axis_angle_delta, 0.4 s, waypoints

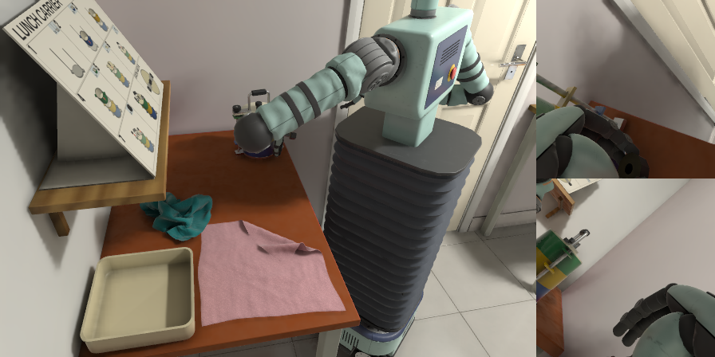R 302 -173 120, 59 41 -70, 58 39 72, 22, tips 13 22 105, 18 56 106, 4 56 105. L 343 163 45, 0 0 -100, -46 89 0, 20, tips 13 -23 104, 19 -55 105, 4 -57 105. Base. Camera -336 1055 753, 51 -63 -59, -77 -63 1

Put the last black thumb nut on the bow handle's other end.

right position: 0.0 0.0 0.0; rotation: 0.84 0.53 -0.12 0.1; gripper: 2.1; thumb: 0.0 0.0 0.0; index: -0.1 0.0 -0.1; middle: 0.0 0.0 0.0
left position: 1.9 -0.3 8.9; rotation: -0.04 0.07 1.00 5.1; gripper: 0.5; thumb: 0.1 -1.5 -0.4; index: -0.1 1.0 -0.3; middle: 0.0 0.6 -0.2
